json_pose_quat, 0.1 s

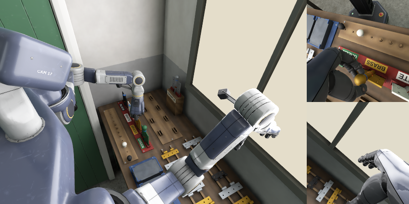R 582 -198 1259, 0 0 -100, 100 0 0, 96, tips 15 -12 123, 21 106 124, 4 106 125, -13 107 122, -28 104 102. L 454 352 989, 28 30 -91, 62 67 41, 19, tips 15 -29 125, 24 -62 126, 6 -64 125, -10 -43 56, -22 -42 51. Base. Camera 111 -338 1749, 42 63 -66, 83 -55 0
{"right": {"position": [0.582, -0.198, 1.259], "rotation": [0.000, 0.707, 0.707, -0.002], "gripper": 0.096, "thumb": [0.015, -0.012, 0.123], "index": [0.021, 0.106, 0.124], "middle": [0.004, 0.106, 0.125], "ring": [-0.013, 0.107, 0.122], "little": [-0.028, 0.104, 0.102]}, "left": {"position": [0.454, 0.352, 0.989], "rotation": [0.076, 0.356, 0.910, 0.196], "gripper": 0.019, "thumb": [0.015, -0.029, 0.125], "index": [0.024, -0.062, 0.126], "middle": [0.006, -0.064, 0.125], "ring": [-0.010, -0.043, 0.056], "little": [-0.022, -0.042, 0.051]}, "base": [0.000, 0.000, 0.000]}

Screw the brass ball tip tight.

{"left": {"position": [0.453, 0.352, 0.989], "rotation": [0.080, 0.376, 0.903, 0.193], "gripper": 0.018, "thumb": [0.015, -0.028, 0.125], "index": [0.024, -0.063, 0.126], "middle": [0.006, -0.065, 0.125]}}
